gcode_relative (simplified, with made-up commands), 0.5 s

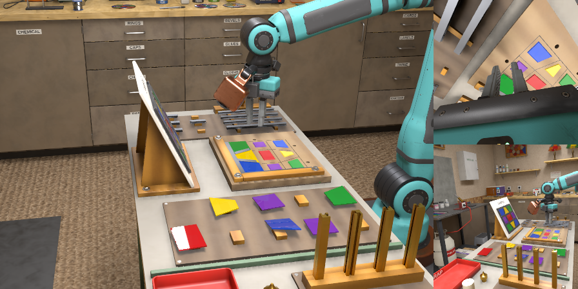R 510 -140 54, 0 0 -100, -62 78 0, 21. Camera 1216 969 571, -43 -80 -41, -89 46 1

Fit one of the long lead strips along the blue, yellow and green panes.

G91 G1 X-47.0 Y-44.0 Z-6.9 A-0.2 B0.0 C-32.3 S21.3
